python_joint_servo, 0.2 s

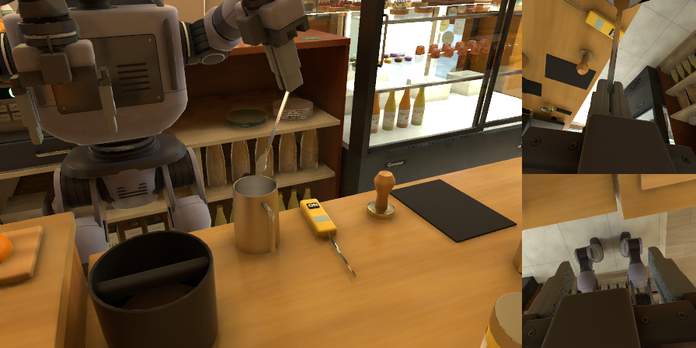R joints 113 16 -92 86 -68 96 -110, 432 -53 1026, 0 0 -100, 0 -100 0, 94. L joints 125 23 -115 64 109 -111 -43, 506 265 1082, -9 34 -94, -97 -25 0, 7. Torso joints 303. Camera 1041 24 1221, -84 30 -46, 35 94 -3
right.servo_j([1.971, 0.283, -1.599, 1.496, -1.193, 1.681, -1.912])
right.gripper.move(0.094)
left.servo_j([2.186, 0.395, -2.010, 1.122, 1.910, -1.945, -0.746])
left.gripper.move(0.007)
torso.move(0.303)

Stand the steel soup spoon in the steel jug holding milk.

left.servo_j([2.149, 0.403, -2.006, 1.160, 1.897, -1.908, -0.707])
left.gripper.move(0.000)
